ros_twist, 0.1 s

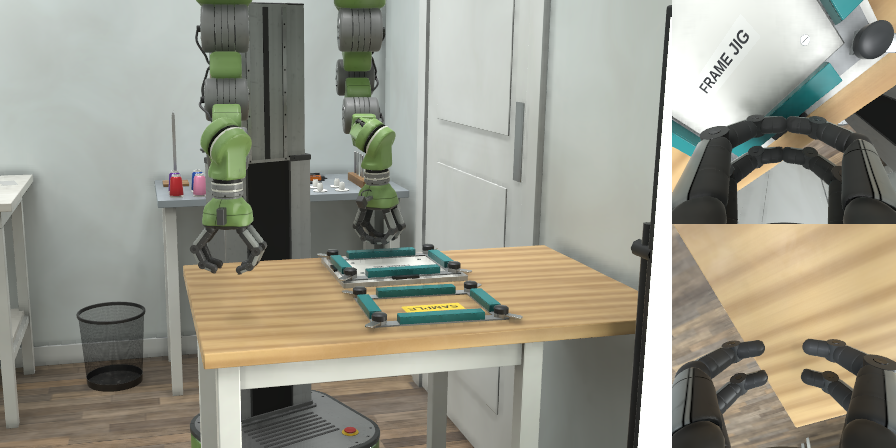R 504 -422 74, 0 0 -100, 69 73 0, 37, tips 18 -26 130, 18 26 131, -18 26 131, -18 -26 130. L 371 48 42, -3 8 -100, -92 -39 -1, 0, tips 19 8 128, 18 -5 128, -18 -7 129, -18 5 128. Base. Camera 1958 -1178 509, -80 56 -20, 57 82 0

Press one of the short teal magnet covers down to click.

right_twist: {linear: {x: 0.000, y: 0.000, z: 0.000}, angular: {x: 0.00, y: 0.00, z: 0.00}}
right_gripper: {position: 0.037}
right_thumb: {thumb_x: 0.000, thumb_y: 0.000, thumb_z: 0.000}
right_index: {index_x: 0.000, index_y: 0.000, index_z: 0.000}
right_middle: {middle_x: 0.000, middle_y: 0.000, middle_z: 0.000}
right_ring: {ring_x: 0.000, ring_y: 0.000, ring_z: 0.000}
left_twist: {linear: {x: -0.077, y: -0.213, z: 0.001}, angular: {x: 0.00, y: 0.00, z: 0.00}}
left_gripper: {position: 0.004}
left_thumb: {thumb_x: 0.000, thumb_y: 0.000, thumb_z: 0.000}
left_index: {index_x: 0.000, index_y: 0.000, index_z: 0.000}
left_middle: {middle_x: 0.000, middle_y: 0.000, middle_z: 0.000}
left_ring: {ring_x: 0.000, ring_y: 0.000, ring_z: 0.000}
cmd_vel: {linear: {x: 0.000, y: 0.000}, angular: {z: 0.00}}
